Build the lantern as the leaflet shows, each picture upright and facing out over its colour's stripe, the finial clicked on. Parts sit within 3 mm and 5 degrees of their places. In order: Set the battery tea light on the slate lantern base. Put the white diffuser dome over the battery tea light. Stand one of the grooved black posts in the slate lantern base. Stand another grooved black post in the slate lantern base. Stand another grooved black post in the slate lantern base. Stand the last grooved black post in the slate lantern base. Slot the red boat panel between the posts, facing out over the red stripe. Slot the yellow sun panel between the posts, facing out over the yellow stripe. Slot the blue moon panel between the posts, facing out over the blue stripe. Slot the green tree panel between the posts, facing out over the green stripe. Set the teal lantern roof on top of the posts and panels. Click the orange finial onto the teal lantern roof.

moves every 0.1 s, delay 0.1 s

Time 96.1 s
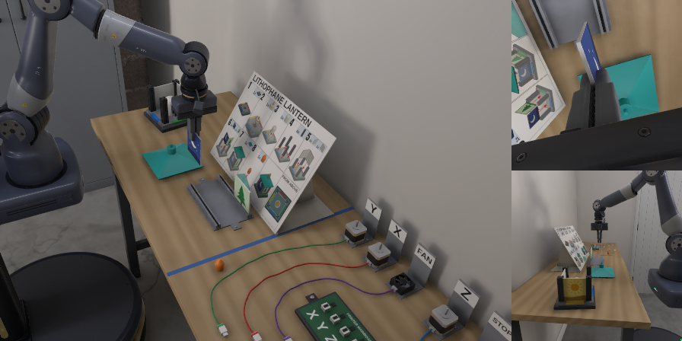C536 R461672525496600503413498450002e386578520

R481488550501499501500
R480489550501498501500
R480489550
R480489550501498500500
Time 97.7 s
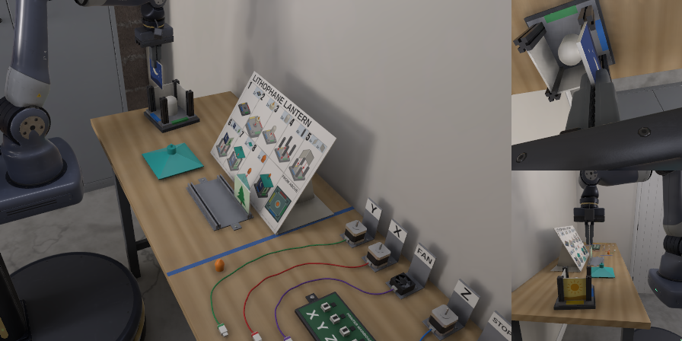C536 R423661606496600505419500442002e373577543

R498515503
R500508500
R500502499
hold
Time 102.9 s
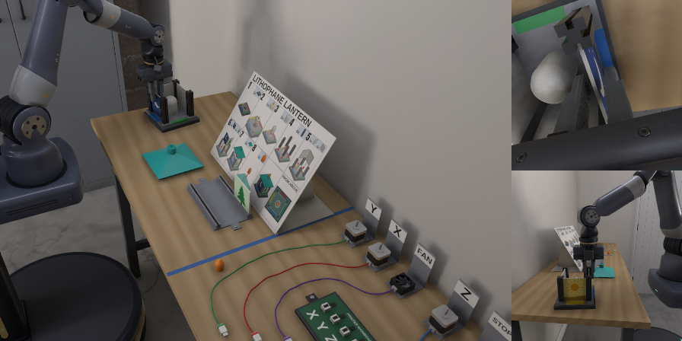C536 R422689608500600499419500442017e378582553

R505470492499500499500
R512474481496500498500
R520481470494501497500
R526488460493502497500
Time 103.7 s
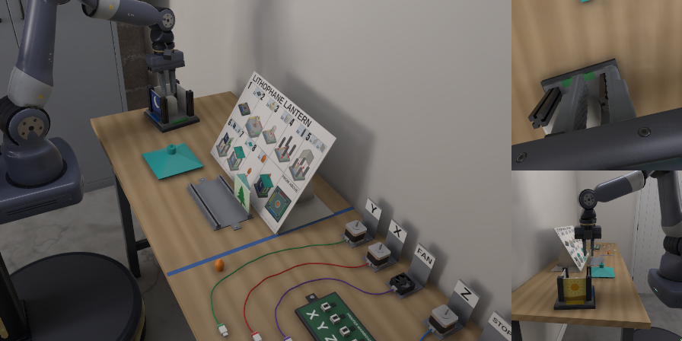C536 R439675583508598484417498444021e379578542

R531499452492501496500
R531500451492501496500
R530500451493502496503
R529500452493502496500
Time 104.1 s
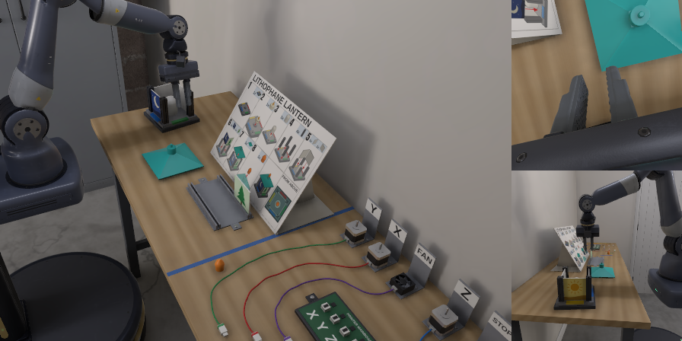C536 R454675563514595473416497446024e384579538

R530499452493501496500
R530499451494501496500
R529500451495501496500
R528501452495501496500
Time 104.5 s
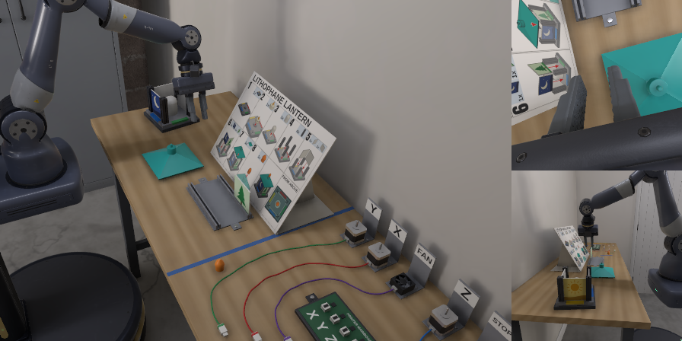C536 R468675542518592465415497448024e390581533

R529500452495502497500
R529501452496502497500
R528502452496501497500
R527504452496501497500
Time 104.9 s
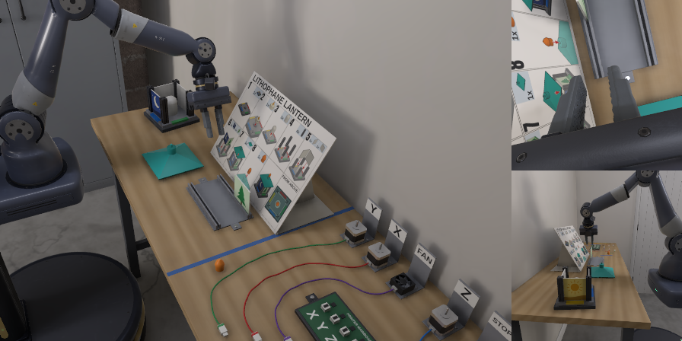C536 R482676522522589459413498450024e398584528

R525507454497501496500
R522511459497501497500
R518514466498501498500
R513517476
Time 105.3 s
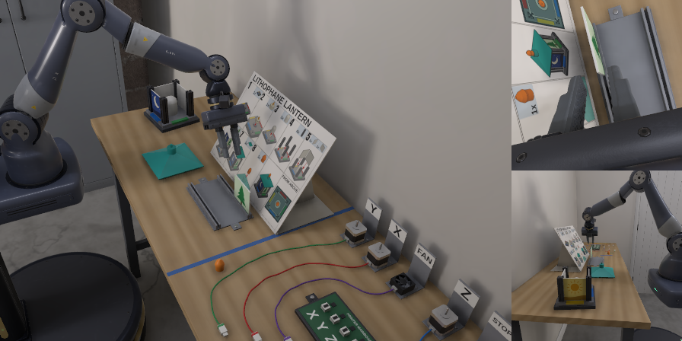C536 R493680503524586455412499452024e406589522

R508516484
R503509492
hold
hold
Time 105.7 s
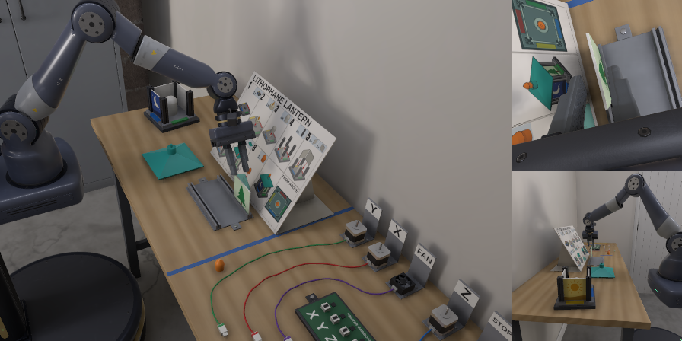C536 R497685497525586455412500452024e410592520

hold
hold
R499500501
R498499502
hold
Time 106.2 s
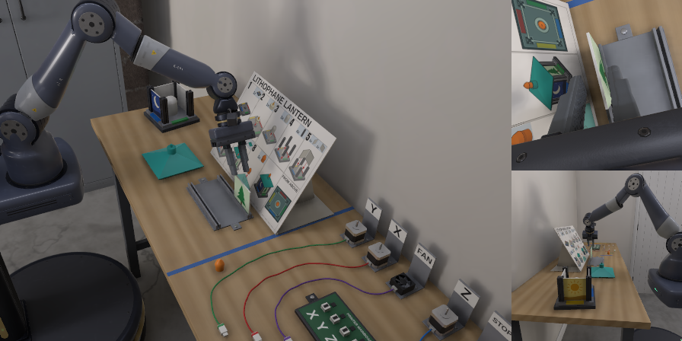C536 R496685498525585455412500452024e410592521

R499499500
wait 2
R501507496
R503514492500500499500
R505518489
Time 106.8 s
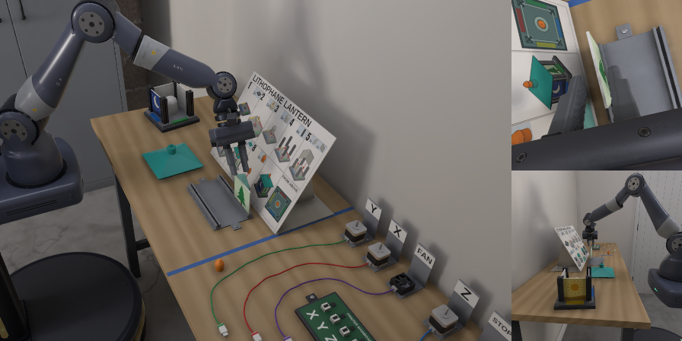C536 R497687497525585455412500452024e411593520

R505518489500500500491
R504516490
R503513493
R502508495
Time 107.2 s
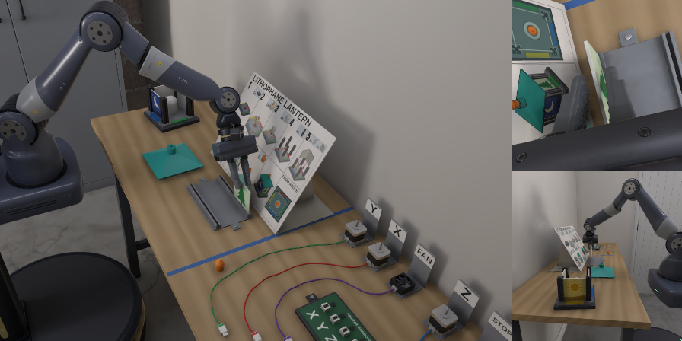C536 R499695493525585455412500452015e416597518

R501504497
hold
R499500499
R499500500500500500484
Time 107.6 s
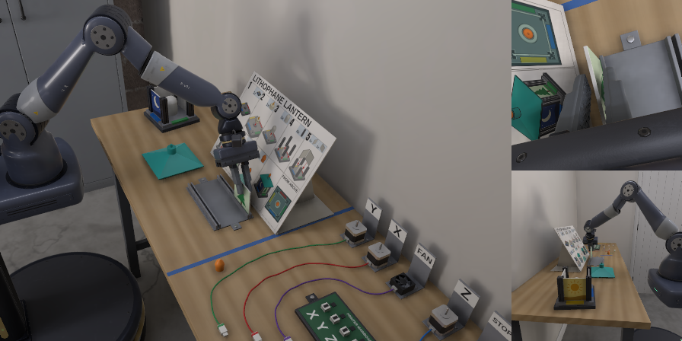C536 R500697492525585455412501452015e416598518

hold
R499499500
hold
hold
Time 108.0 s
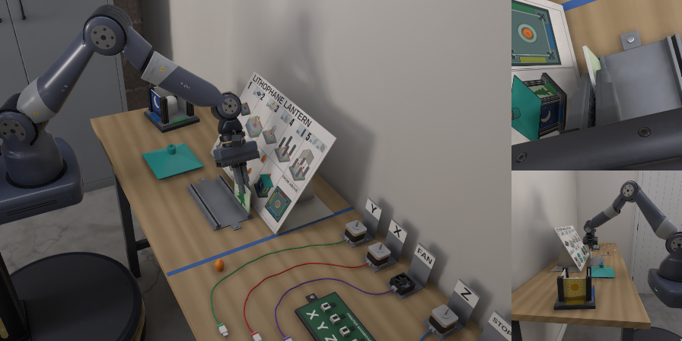C536 R500697492525585455412500452003e416598518

hold
R499488500
R499477501
R497469506500497500500
R495467513499494500500
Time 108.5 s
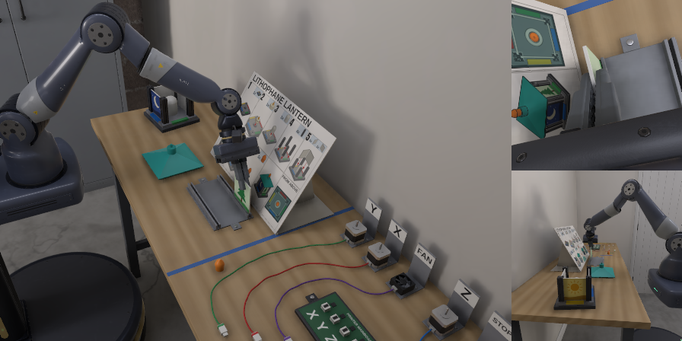C536 R500691492526585455413500451002e413594518

R491468525499489500500
R487473538499484500500
R483477546499481499500
R481481550500480500500
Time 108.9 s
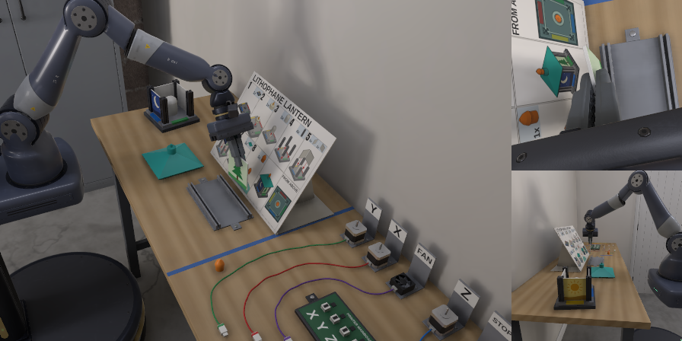C536 R495678505535584459424500435002e400585523

R481484551500479500500
R480485551500478499500
R479486551500479500500
R478487552500479500500
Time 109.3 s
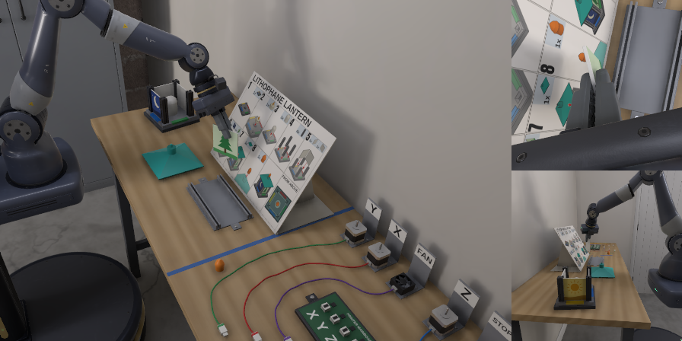C536 R485671527547584472449500414002e386578527

R478488551500479500500
R477488552501478499500
R477489551501479499500
R476489552501479500500
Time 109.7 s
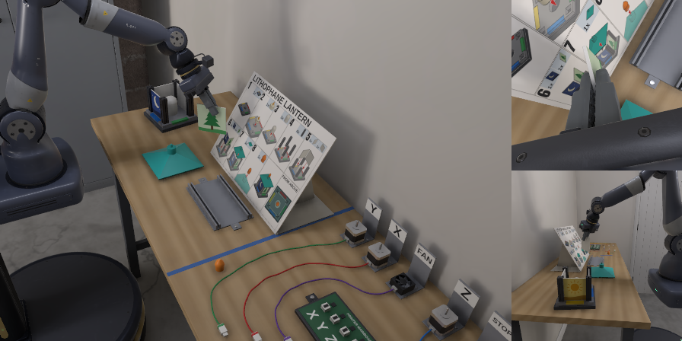C536 R475666549554583488479500402002e375574528

R476489551501479500500
R475489551501479500500
R474489551500479499500
R474490551501479499500
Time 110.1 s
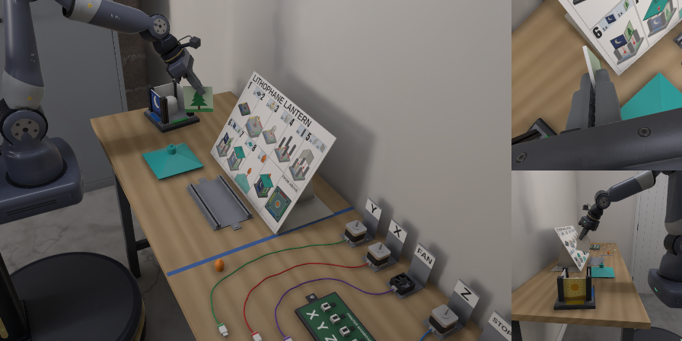C536 R463661571556583506510500401002e367572528

R474491551501479500500
R473492551501479500500
R473496549501479499500
R475500545501481499500
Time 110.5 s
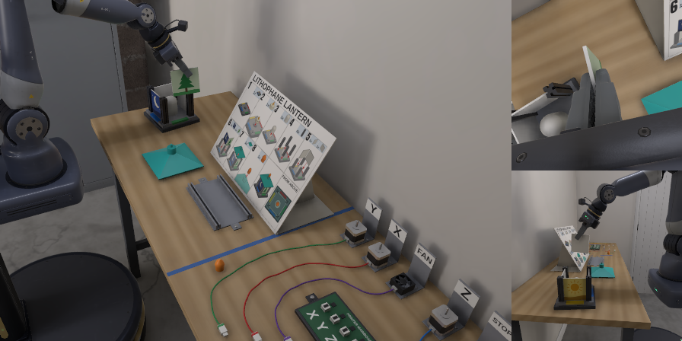C536 R450657593552582524541501409002e363572529

R481509535500486499500
R487516523500490500500
R493518512501494500500
R497516504
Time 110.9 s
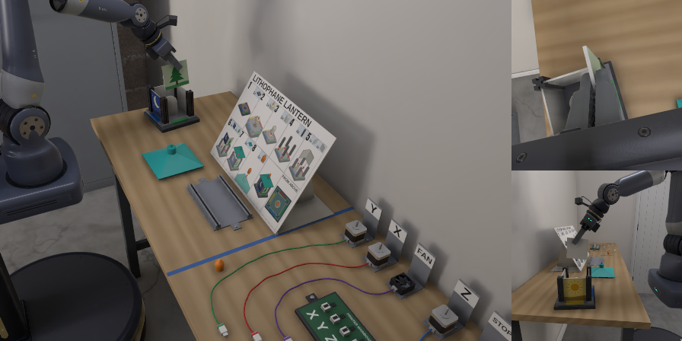C536 R442662606548581534558500418002e365573533

R500509500
hold
hold
hold
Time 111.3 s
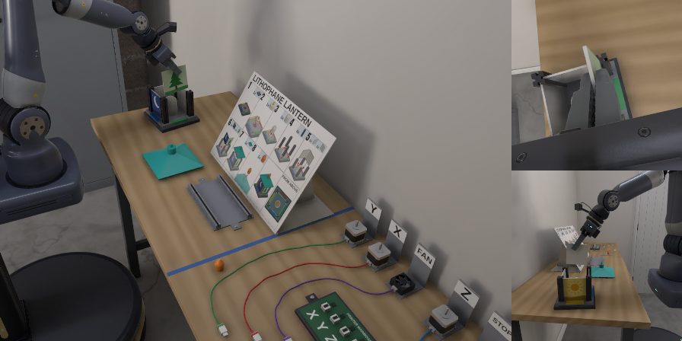C536 R441665607547581535558501419002e366573534

hold
hold
hold
R501499498
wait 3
R499501499
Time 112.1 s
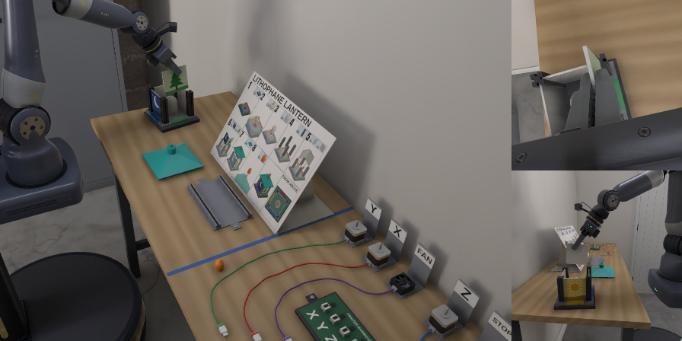C536 R442665607547581535558501419002e366573534

R499503499
R499505499
R500506499
R500505499
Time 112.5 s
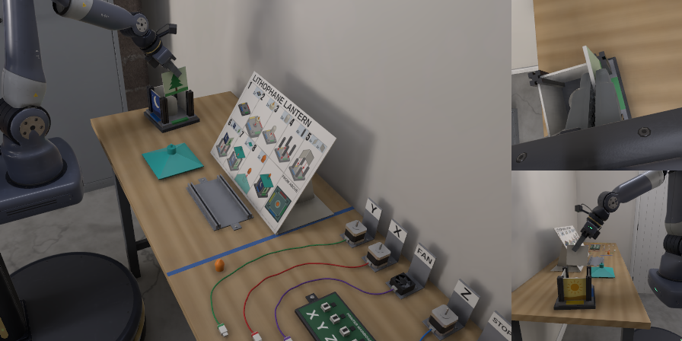C536 R441668606547581535558501419002e366573535

R499503499499500501500
R499502499498500502500
R501503500498500503500
R502504501498500503500
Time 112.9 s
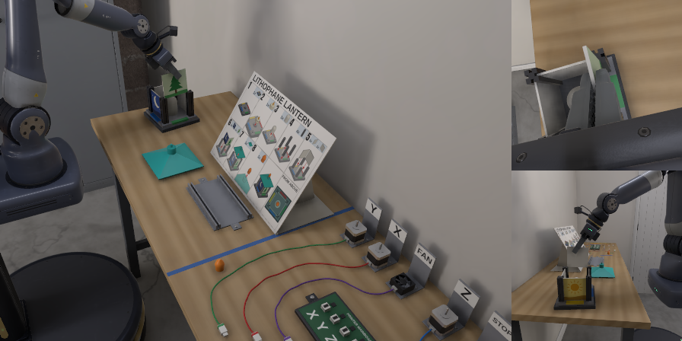C536 R441669607545583533558500419002e368574536

R502504501498500503500
hold
R501500499
hold
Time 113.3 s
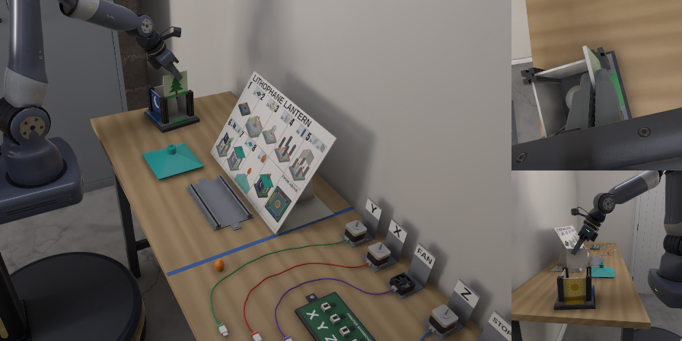C536 R442670607543585531558500419002e369574537

hold
R500506499
R500514500500500501500
R500521500
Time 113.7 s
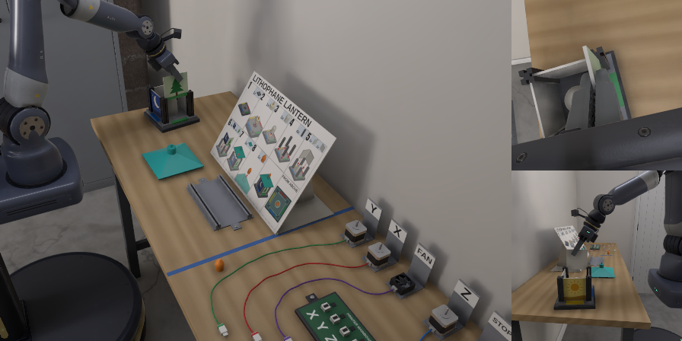C536 R442673607542585531558500419002e370575539

R500525499
R500527499
R500527499
R500523499
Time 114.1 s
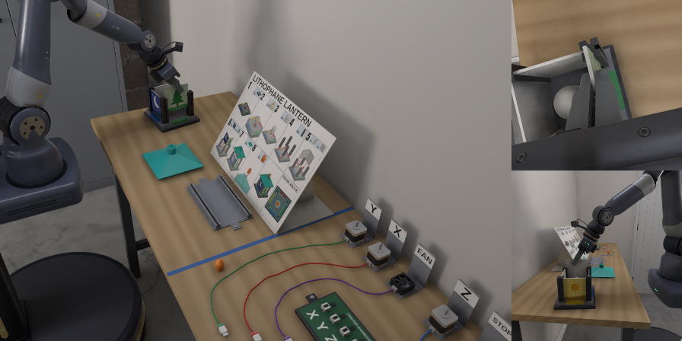C536 R442685607542585531558501419002e375578544

R499518499
R499512499
R500508499
R500504499
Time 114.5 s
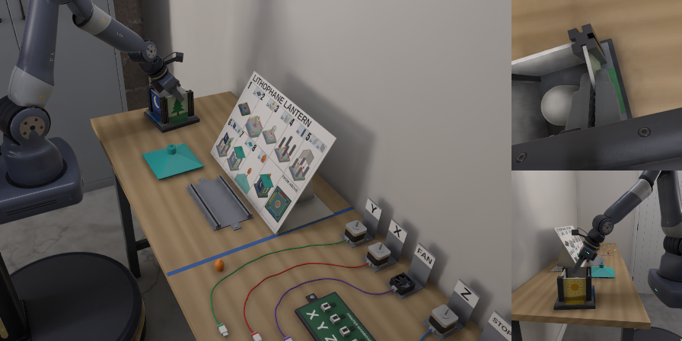C536 R442691607542585531558501419002e378580547

R500503499
hold
hold
R500499499
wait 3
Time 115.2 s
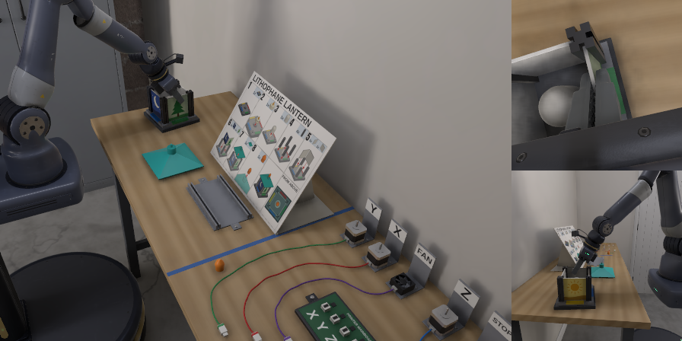C536 R442692607542585531558501419002e379580547

R500500499500500500514
hold
hold
hold
hold
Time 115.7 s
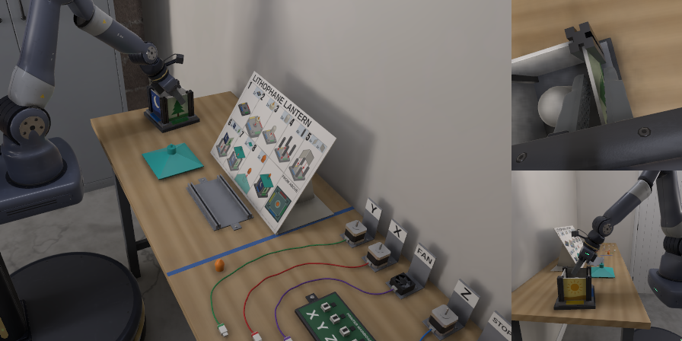C536 R442692607542585531558501419016e379580547

hold
R497490497
R494480495
R491473492
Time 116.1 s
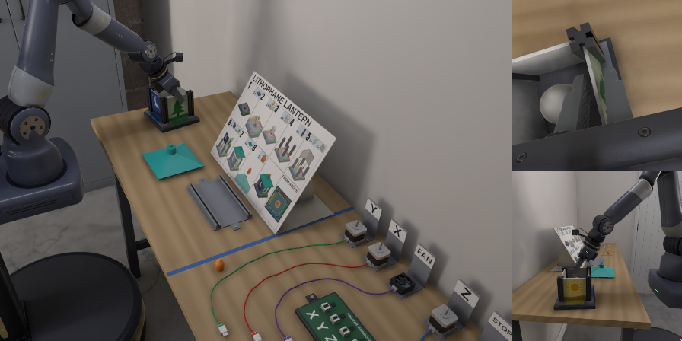C536 R441688606542585531558501419016e376578545

R490471487500502499506
R490476478500505499500
R490484468500509498512
R491494457501512497500
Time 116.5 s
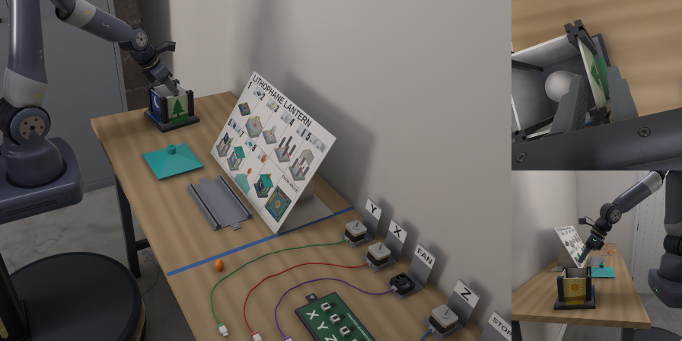C536 R437678597546584528552500415031e367573534

R492501449501515497515
R493505446501516497500
R492508446501516497509
R492510446501517497500
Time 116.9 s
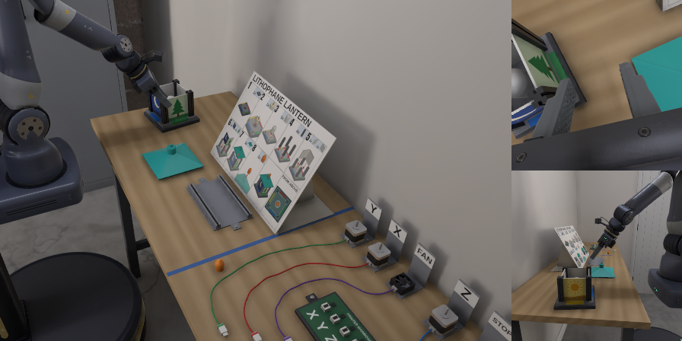C536 R434680574555582518531500405052e359571525

R493511447500517498500
R494513450500516498500
R496514455500514498500
R500514466500511498500
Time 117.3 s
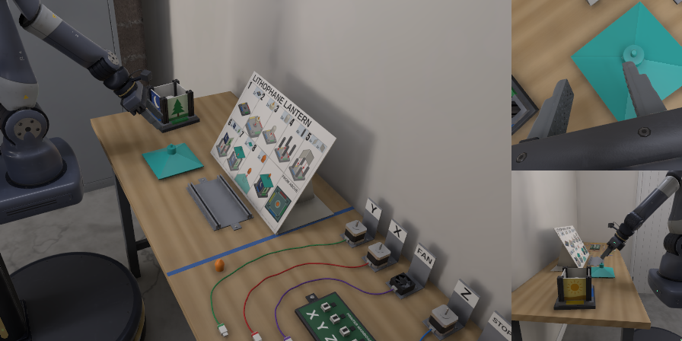C536 R432686552560580505509500400052e357571521

R503514478500508499500
R506513488
R507510495
R504505499
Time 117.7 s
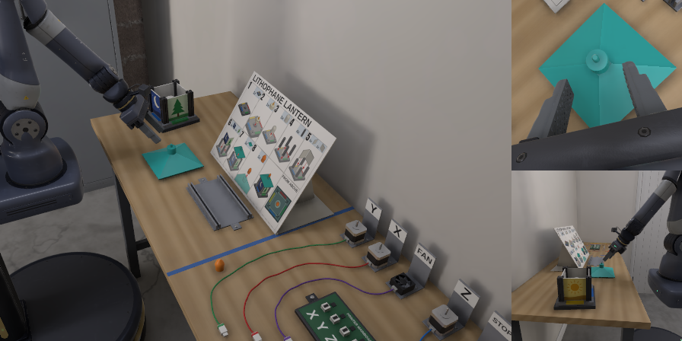C536 R435691546560580501502500400052e363571524

R501501500
hold
hold
R505506500
R511513500
